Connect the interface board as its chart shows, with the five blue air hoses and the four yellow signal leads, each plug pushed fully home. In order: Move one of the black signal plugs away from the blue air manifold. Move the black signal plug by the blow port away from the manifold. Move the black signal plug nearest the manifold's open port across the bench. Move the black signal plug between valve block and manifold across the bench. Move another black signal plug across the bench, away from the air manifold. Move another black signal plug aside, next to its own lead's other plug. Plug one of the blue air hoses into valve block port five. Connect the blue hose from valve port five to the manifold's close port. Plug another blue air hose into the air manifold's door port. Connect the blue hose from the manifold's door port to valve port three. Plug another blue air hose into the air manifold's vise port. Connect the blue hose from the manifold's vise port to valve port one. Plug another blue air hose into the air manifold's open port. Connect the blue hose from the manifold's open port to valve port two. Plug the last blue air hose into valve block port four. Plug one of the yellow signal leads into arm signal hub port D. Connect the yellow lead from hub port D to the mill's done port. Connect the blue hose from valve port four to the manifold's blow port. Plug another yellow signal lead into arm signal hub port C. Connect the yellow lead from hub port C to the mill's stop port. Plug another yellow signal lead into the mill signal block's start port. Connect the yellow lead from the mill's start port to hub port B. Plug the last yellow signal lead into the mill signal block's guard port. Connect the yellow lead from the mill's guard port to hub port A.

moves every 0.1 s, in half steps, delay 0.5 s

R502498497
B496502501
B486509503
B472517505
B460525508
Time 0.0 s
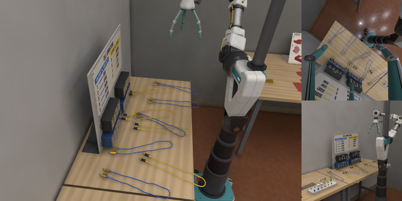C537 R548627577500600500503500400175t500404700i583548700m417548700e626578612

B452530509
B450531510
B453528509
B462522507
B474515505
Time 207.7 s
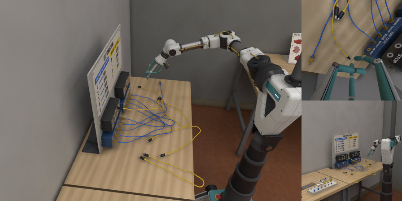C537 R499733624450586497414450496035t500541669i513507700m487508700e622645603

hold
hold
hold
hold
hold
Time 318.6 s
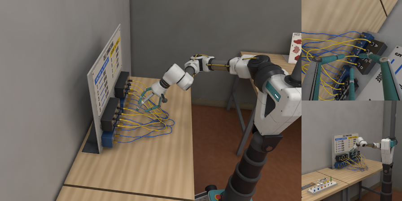C537 R489707505444583507418444510054t500467700i529517700m471517700e578672576

hold
hold
hold
hold
hold
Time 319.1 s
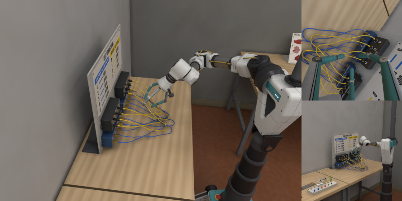C537 R498704512444583506418444509054t500467700i529517700m471517700e584669582

hold
hold
hold
hold
hold
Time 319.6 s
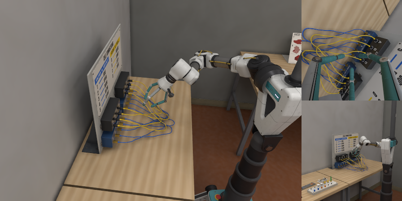C537 R498704512444583506418444509054t500467700i529517700m471517700e584669582

hold
hold
hold
hold
hold
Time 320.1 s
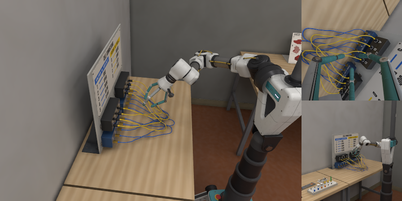C537 R498704512444583506418444509054t500467700i529517700m471517700e584669582

done
